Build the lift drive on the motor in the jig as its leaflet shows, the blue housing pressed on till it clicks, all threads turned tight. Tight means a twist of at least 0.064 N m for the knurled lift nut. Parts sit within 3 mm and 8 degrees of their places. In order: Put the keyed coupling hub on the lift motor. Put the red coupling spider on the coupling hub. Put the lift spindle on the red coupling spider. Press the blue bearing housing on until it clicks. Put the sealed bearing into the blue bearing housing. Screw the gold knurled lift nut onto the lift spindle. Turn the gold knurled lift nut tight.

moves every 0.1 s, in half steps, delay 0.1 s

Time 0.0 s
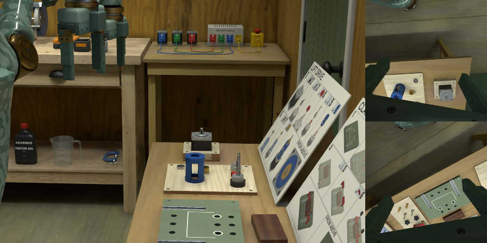C515 R452560550500600500533500594110e412517491 L455576648500600500532500595110e393511686

hold
B501505500
B504516500
R501500503 L501500503 B509531499
B512542499
B513548499
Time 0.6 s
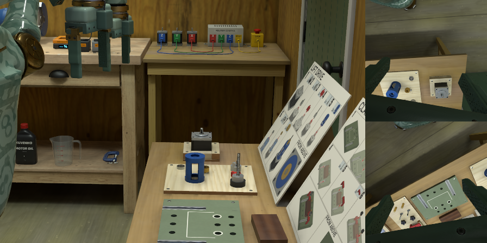C515 R460560561500600500533500594110e419517500 L463576659500600500532500595110e400511695

B512545500
B511537500
B507523500
hold
hold
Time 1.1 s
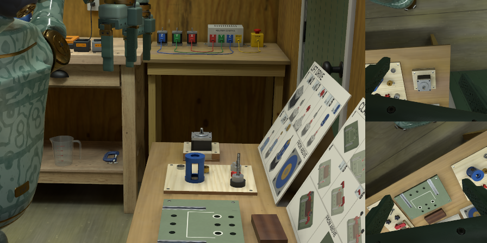C515 R468560573500600500533500594110e428517514 L471576671500600500532500595110e409511709

hold
hold
hold
hold
hold
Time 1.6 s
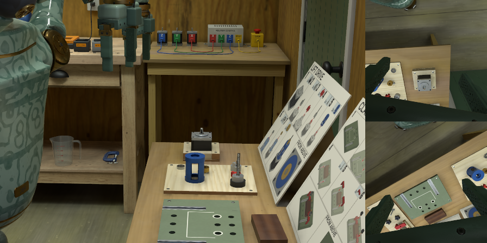C515 R468560573500600500533500594110e428517514 L471576671500600500532500595110e409511708

L504500493
L516502487e527506506
L533502476e556514510
L546502463e577516508
L562504450e595512494
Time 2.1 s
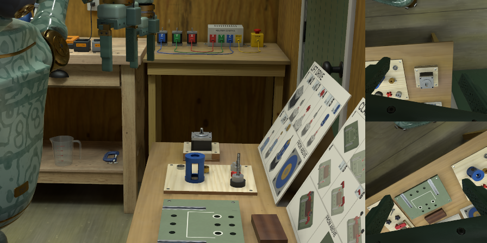C515 R468560573500600500533500594110e428517514 L477576666500600500532500595110e419513710

L573506440e600504475
L580506438501500498500e602500462
L581506436e597502454
L579506435e594510452
L578506437e590522454
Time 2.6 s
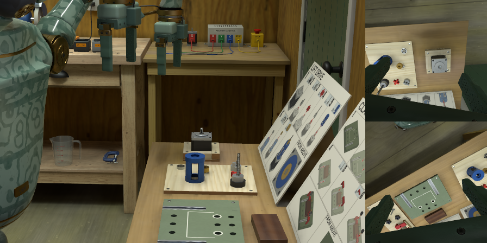C515 R468560572500600500533500594110e428517514 L497578649499600501532499595110e445514700

L568506444e576526461
L556504455e561526469
L538502468e542520477
L522500481e524512485
L511500491e512508493
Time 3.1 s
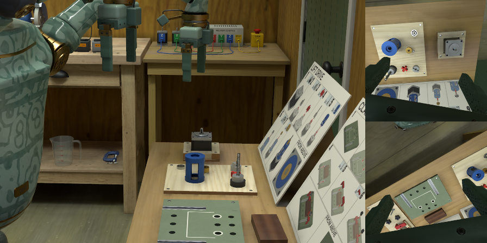C515 R468560572500600500533500594110e428517514 L510580639499600500532500595110e460519692

hold
hold
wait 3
L497498501
hold
L497498501
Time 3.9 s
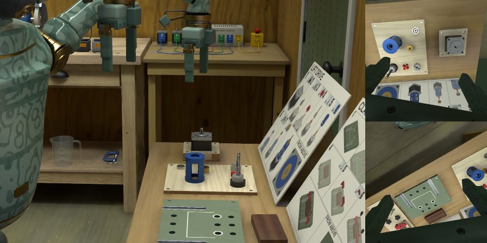C515 R468560572500600500533500594110e428517514 L510579639500600500532500595110e460519692

hold
hold
L503504499500502500500
L508514496500506500500
L516528491500514500500
L525542488501520498500
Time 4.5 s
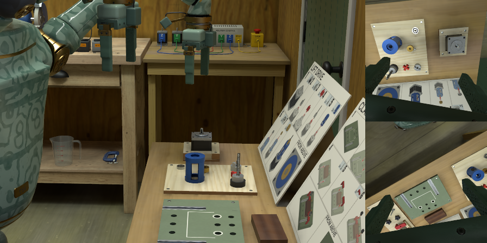C515 R468560572500600500533500594110e428517514 L512582638500600500537500593110e462521691

L534560484501526498500
L541574482500532500460
L545582479500536500460
L548586479500536500460
L549588477500538500474
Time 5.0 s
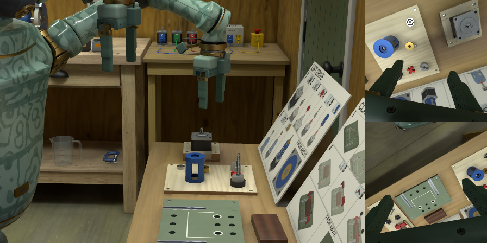C515 R468560572500600500533500594110e428517514 L524604632499600500564500577048e473531684

L549586477501538498500e545560465
L548584479499536497500e541564467
L542580480498534499500
L534568484498528499500
L528556487501522498500
